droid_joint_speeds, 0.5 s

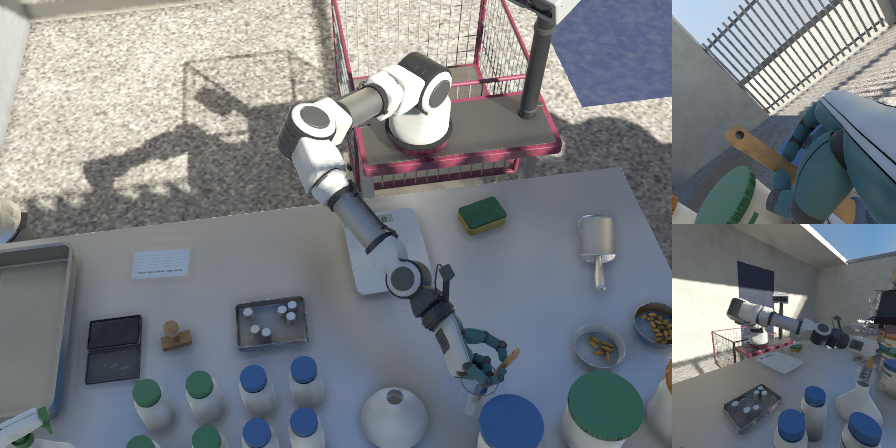R joints 53 69 75 88 56 0 -44, 1064 -101 1060, 36 89 -28, 93 -38 -1, 4, tips 18 32 107, 19 59 108, 6 45 63, -10 43 56. Camera 1644 -415 2253, -62 4 -78, 12 99 -5

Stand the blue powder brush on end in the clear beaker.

[0.01, 0.09, 0.04, 0.01, -0.05, -0.04, -0.03, 1.00, 0.000, 0.000, 0.000, 0.000, 0.000, 0.000, 0.000, 0.000, 0.000, 0.000, 0.000, 0.000]
